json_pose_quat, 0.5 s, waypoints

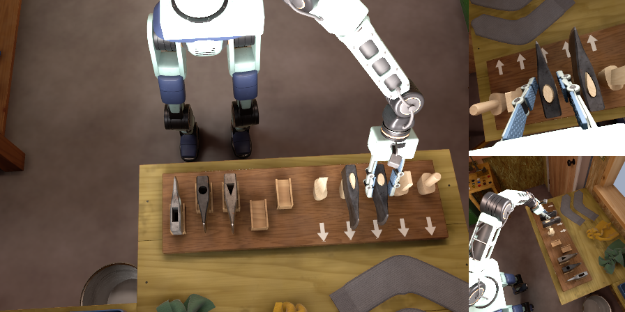R 531 433 118, 47 0 -89, 0 -100 0, 44. Base. Camera 844 41 1262, -35 2 -94, 6 100 0
{"arm": {"position": [0.531, 0.433, 0.118], "rotation": [0.000, 0.971, 0.002, 0.240], "gripper": 0.044}, "base": [0.000, 0.000, 0.000]}

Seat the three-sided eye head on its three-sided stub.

{"arm": {"position": [0.520, 0.430, 0.162], "rotation": [0.001, 0.971, 0.002, 0.240]}}
